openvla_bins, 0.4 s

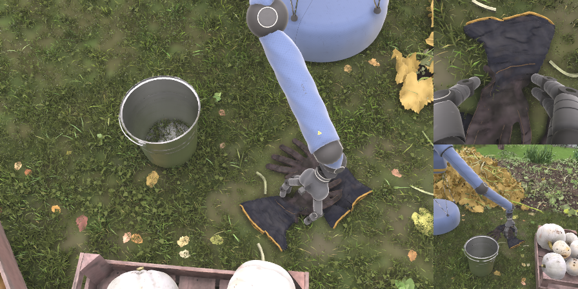R 283 214 1754, -32 62 72, -53 -75 40, 106, tips 0 -64 177, 15 62 179, -15 67 178. Camera 1680, -6 -48 -87

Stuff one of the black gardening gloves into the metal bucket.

128 128 128 129 128 128 94 128 140 127 128 117 127 128 117 128
